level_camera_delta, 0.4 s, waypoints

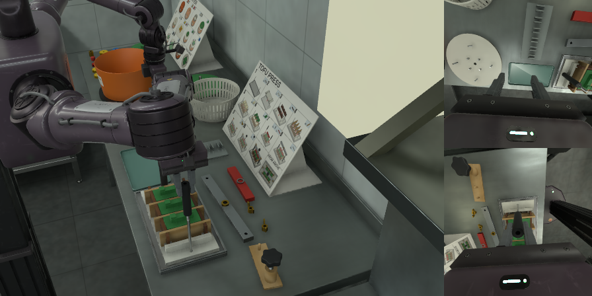R -105 763 899, 0 100 0, -94 0 -35, 21. L -226 777 1406, 0 100 0, 35 0 -94, 56. Base. Camera 1008, -1 58 81, 100 2 0

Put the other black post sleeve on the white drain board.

R500510500500501500489 L500500500499501500500 B500500500
